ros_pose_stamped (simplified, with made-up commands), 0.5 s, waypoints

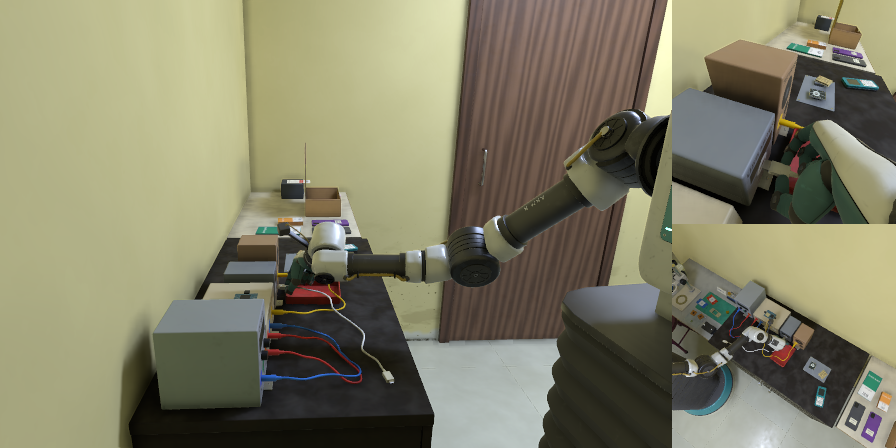R 531 -617 35, 46 -4 -89, -14 -99 -3, 4, tips 17 32 106, 20 57 108, 6 45 63, -10 43 56, -22 42 51. Base. Camera 595 436 538, -17 -94 -30, -98 17 1
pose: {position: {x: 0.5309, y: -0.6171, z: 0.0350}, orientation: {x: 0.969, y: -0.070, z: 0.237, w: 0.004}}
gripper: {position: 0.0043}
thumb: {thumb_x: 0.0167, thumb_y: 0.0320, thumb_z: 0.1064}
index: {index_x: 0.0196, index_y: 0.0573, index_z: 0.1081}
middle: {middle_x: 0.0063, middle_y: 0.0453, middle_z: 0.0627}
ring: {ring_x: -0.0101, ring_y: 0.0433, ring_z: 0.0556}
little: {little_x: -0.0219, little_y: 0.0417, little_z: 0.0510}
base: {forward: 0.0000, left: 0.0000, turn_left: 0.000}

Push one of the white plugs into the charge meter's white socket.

pose: {position: {x: 0.5351, y: -0.6174, z: 0.0360}, orientation: {x: 0.969, y: -0.069, z: 0.237, w: 0.004}}
gripper: {position: 0.0000}
thumb: {thumb_x: 0.0186, thumb_y: 0.0340, thumb_z: 0.1054}
index: {index_x: 0.0204, index_y: 0.0494, index_z: 0.1037}
middle: {middle_x: 0.0063, middle_y: 0.0440, middle_z: 0.0636}
ring: {ring_x: -0.0102, ring_y: 0.0436, ring_z: 0.0553}
little: {little_x: -0.0212, little_y: 0.0408, little_z: 0.0511}
base: {forward: -0.0002, left: 0.0002, turn_left: 0.000}
